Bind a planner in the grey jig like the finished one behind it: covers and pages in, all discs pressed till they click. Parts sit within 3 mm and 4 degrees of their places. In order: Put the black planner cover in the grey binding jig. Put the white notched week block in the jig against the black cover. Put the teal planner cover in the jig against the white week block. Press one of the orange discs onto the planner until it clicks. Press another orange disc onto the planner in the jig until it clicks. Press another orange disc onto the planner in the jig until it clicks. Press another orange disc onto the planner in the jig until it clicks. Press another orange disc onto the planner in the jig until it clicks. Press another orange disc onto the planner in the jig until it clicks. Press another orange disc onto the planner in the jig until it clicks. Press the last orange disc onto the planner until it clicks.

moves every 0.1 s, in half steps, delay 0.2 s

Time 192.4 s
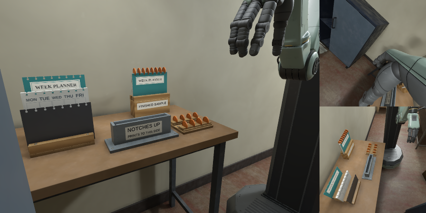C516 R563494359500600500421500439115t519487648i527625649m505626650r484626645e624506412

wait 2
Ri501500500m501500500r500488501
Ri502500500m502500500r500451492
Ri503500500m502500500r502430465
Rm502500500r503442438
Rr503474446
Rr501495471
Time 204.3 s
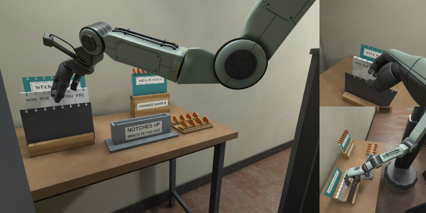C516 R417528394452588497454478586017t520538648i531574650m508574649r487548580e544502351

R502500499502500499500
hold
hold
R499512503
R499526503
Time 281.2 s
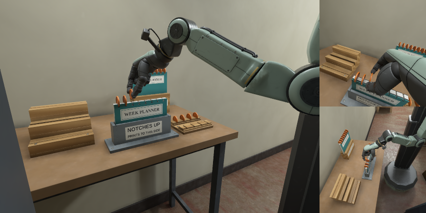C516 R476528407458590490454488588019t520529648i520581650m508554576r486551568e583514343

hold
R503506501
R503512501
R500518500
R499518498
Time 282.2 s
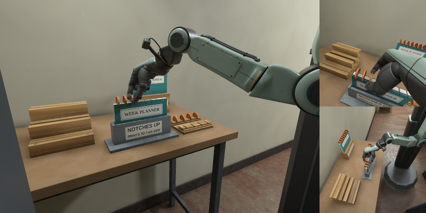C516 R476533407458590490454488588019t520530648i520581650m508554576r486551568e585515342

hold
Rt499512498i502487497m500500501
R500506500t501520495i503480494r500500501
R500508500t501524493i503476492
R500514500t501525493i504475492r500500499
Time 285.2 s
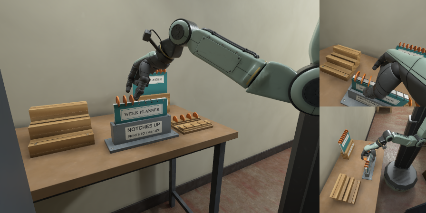C516 R477526407458590490454488588044t519513649i519600650m508553589r487548579e584514343

R575504560497502499500
R584520565
R583526566499500498500
R579530563499500498500
R578536561
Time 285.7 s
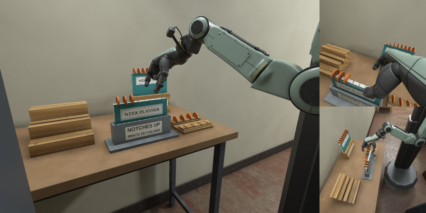C516 R496525422458590489454489588044t519513649i519600650m508553589r487548579e587515344

R578542561499502498500
R575544560
R575544560499500498500
R575544560
R575546560499502498500
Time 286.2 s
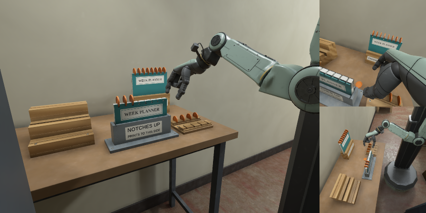C516 R517536439458590488454491588044t519513649i519600650m508553589r487548579e589515345

R575546559
R575544560499502498500
R574546557
R557550545
R539554532501500497500
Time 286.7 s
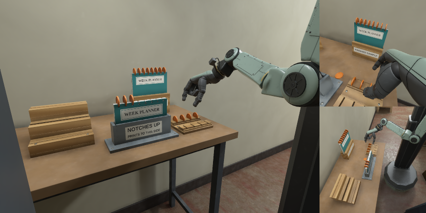C516 R539548456458590486454492589044t519513649i519600650m508553589r487548579e590514353

R521546514
R506532504
R500516500
R500506500
R500500500499500498500
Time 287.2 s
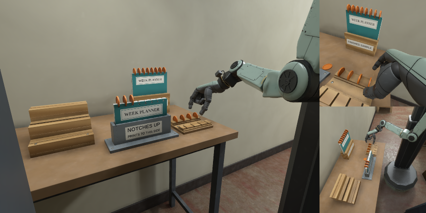C516 R546560461459590486454493589045t519513649i519600650m508553589r487548579e591513359

hold
hold
R500514500t500504500i500499500
R500528500t500507500i500495500
R500528500t500510500i500492500
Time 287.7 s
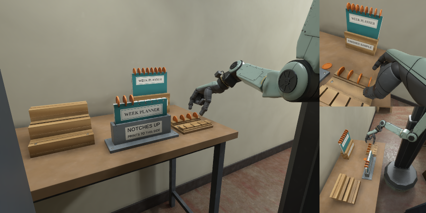C516 R546560462460591486454493589044t519513649i519600650m508553589r487548579e591513359

R500520500500502500500t500511500i500490500
R501512497t500511500i500489500
R501504497t500510500i501489500
Rt500505500i500496500
Rt501503499i501495499r500500499
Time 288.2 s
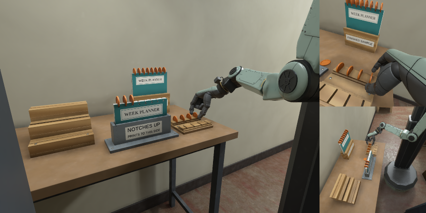C516 R546566461460590486455493589023t519528649i520587650m508553589r487548579e591513359

Rt501506498i501492498m500500496r500500497
Rt501508498i501489498r500500496
R500496500m500500496
R500482500t500509498m500500496r500500497
R497466499t500510498i501491498m500500496r500500497
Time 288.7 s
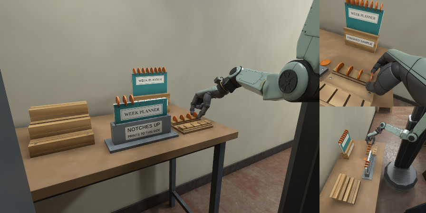C516 R546566461460590486455493589018t520530648i520582650m508553586r487548576e591513359

R489446492m500500496r500500497
R478432482m500500496r500501497
R458434465
R441442449501498502500m500500497r500501497
R431448443
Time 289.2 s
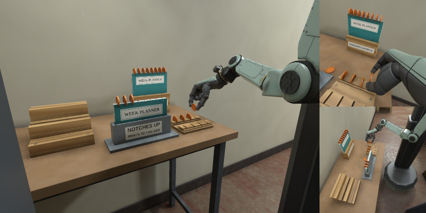C516 R542553459460591487455493589018t519531648i520582650m508553579r487549572e590513357

R428448442501500502500m500501498r500501497
R429448444501500502500
R431450443501498502500
R431450443r500501499
R428450442501498502500
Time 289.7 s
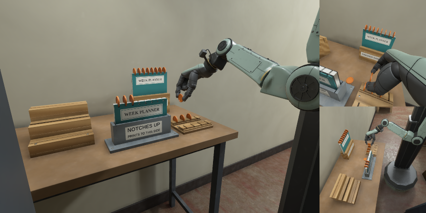C516 R523538443459591488455491589018t519531648i520582650m508554576r486550568e589514347

R428452442502500504500
R428456442
R425462440
R424468438501498502500
R424476438
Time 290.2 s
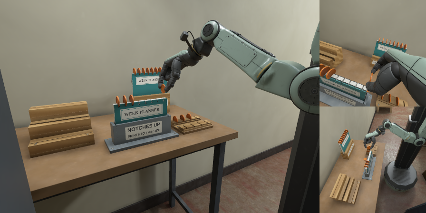C516 R503525427459590490455490589018t519531648i520582650m508554576r486551567e588515344

R425488440501498502500
R436510449
R457532464
R477536480
R492528493501500502500
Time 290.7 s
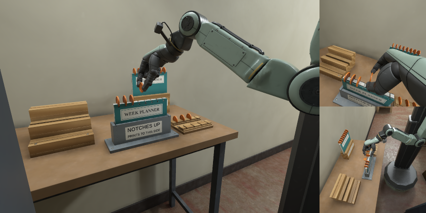C516 R484523412458590490454488588018t519531648i520582650m508554576r486551567e585515344

R499516498
hold
hold
hold
R502508499
R501514497499502503500
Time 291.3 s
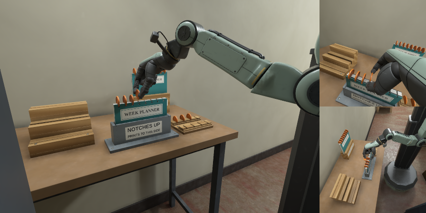C516 R482528410458590490454488588018t519531648i520582650m508554576r486551567e586515342

R501516497
R502518499500500500500
R500516500
R500512500
hold
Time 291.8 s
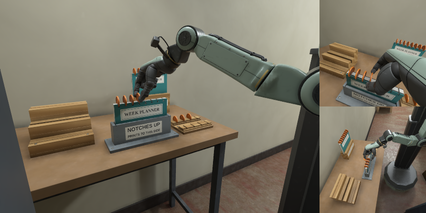C516 R482532410457590490455488588018t519531648i520582650m508554576r486551567e588515341

hold
hold
R499506498t502516496i503484496r500500501
R499508498t503524493i504476493
R502514499
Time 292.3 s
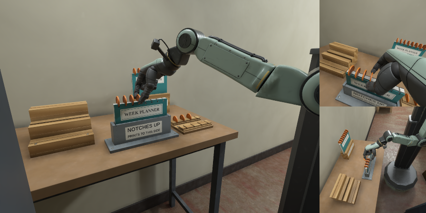C516 R482533410457590491455487588018t519531648i520582650m508554576r486551567e588515340

R502520499t502524493i504475492
Rt501524493
Rr500500499
R499516498
hold
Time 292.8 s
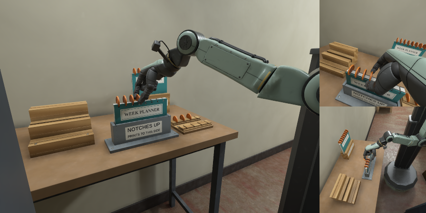C516 R482534410456589491455487588017t522532648i521582650m508554576r486551568e589515340

R499514498t500518496i502480495
R499504498t500506499i501493499
R497496499t500499500i500501500
R498496501
hold
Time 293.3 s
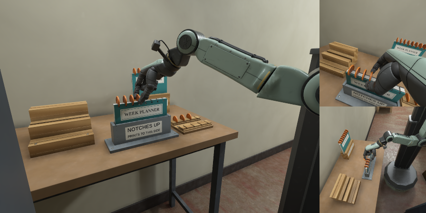C516 R482533410457590490455487588018t521531648i521582650m508554576r486551567e589515340

Rt501500500i500500499
R499498498t501498500i500502500
Rt500494500i500505500m500499504r500499504
Rt499494500i499505500m500499508r500499506
R500496500t498496500m500499508r500499506
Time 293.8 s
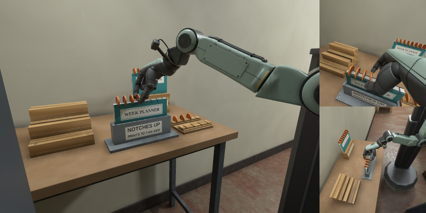C516 R482533410457590490455488588022t522529648i521585650m508554576r486551567e588515340

R500492500t499495500i499504500m499500507r500499506
R500482500t499492500i499507500m499500505r500499506
R500468500t499490500i499509500m500500504r500499505
R509458509r500499503
R525454523m500500501
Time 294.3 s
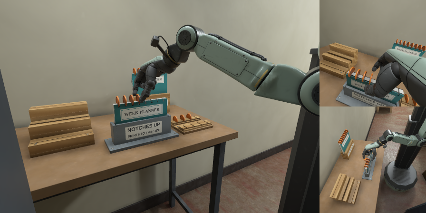C516 R482530410457590490455488588036t520519648i520594650m508552588r487549577e588515341

R547464539497500499500t500498500
R566486556
R576506567
R580518569499498498500
R579526568498500496500
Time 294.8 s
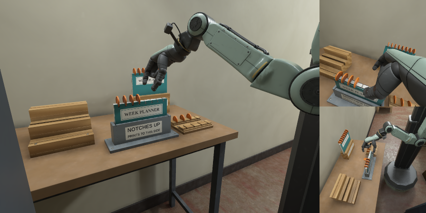C516 R494522420457590489455489588044t519513648i519599650m508552589r487548579e586515343

R575534565
R573540564499500498500
R571548560
R567556558499500498500
R566564554
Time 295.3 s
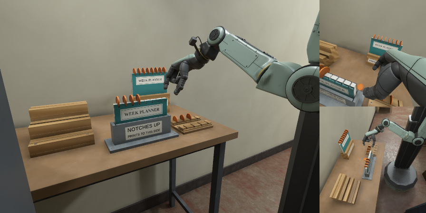C516 R515531438458590488454491588044t519512648i519599650m508552589r487548579e588515346

R564566555498502496500
R563566553
R552566545
R539566532
R522556518
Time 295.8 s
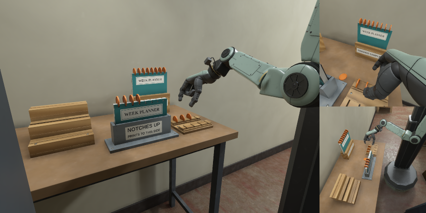C516 R533549453459590486454493588044t519512648i519599650m508552589r487548579e589514352

R508542507
R501524502
R500510500
hold
hold
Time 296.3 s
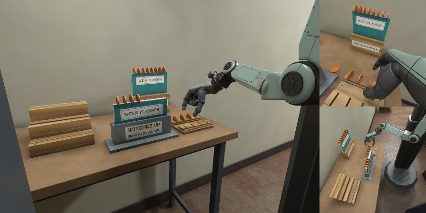C516 R537560457459590486454493588044t519512648i519599650m508552589r487548579e590513355

hold
R500514500t500505500i500496500
R500528500497498499500t500508500i500493500
R500528500t500511500i500490500
R501520502500500500500t500511500i500489500
R500510500t500510500i501489500
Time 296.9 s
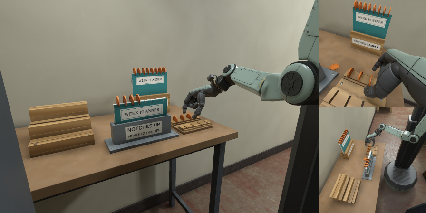C516 R537564456460590485453494588036t519518648i519594650m508552589r487548579e589513355

Rt500509500i501489500
Rt500508500i500495500
R500500500t501498500i500499500
Rt501501499i501495498m500500499r500500499
Rt501505499i501491498m500500496r500500496
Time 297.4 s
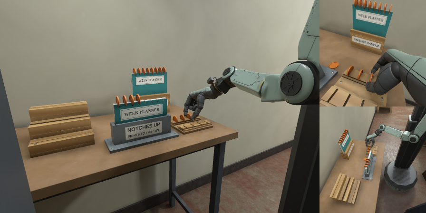C516 R537566457460590485453494588019t519530649i520583650m508552589r487548579e589513355

R500498500t500509498i501491498
R500484500m500500496r500500496
R499466498t500511498i501491498m500500496r500500497
R494446492t501510498m500500496r500500497
R483432484m500500496r500501497
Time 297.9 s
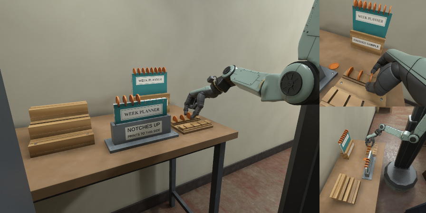C516 R537564457460590485454493588018t519529648i520580650m508552584r487548575e589513355

R464432469501500502500
R447436453m500500496r500501497
R439440446
R438440444501500502500m500501497r500501497
R439440446
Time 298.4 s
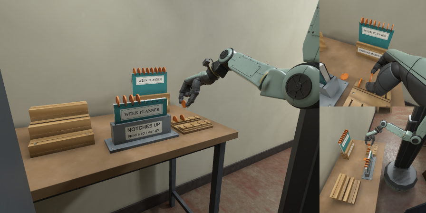C516 R528546449459590486454492588018t519529648i520580650m508553578r487550570e589514350

R439442446501498502500
R438444444502498504500m500501499r500501499
R435446443
R434450441501500502500
R432456440
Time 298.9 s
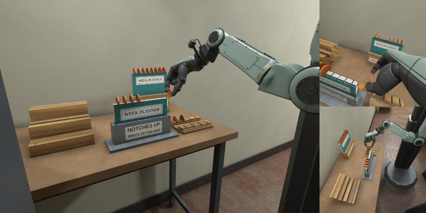C516 R511530433458590488454490588019t519529648i520580650m508554576r487551567e589515344

R431468439501498502500
R431482439502498504500
R443506450
R461530464
R478536480
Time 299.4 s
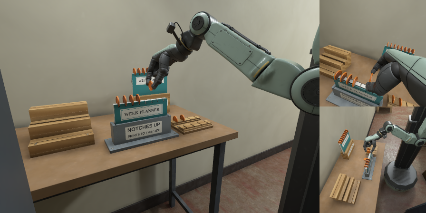C516 R492521417457590490454488588019t519529648i520580650m508554575r487551567e587515343

R492530493
R499516498
hold
hold
hold
